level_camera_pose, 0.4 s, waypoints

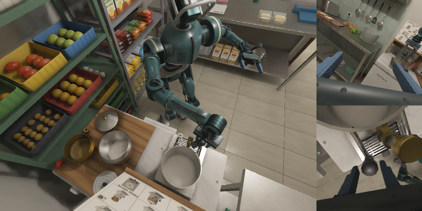R 177 684 216, -1 100 2, -76 -2 65, 45. L 549 655 653, -4 7 -100, -97 -25 2, 110. Base. Camera 863, -5 84 53, 100 6 0
R544671304499600502424498565045 L637664413496507400403475502110 B500500500

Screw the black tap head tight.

R544671304499600502424498565022
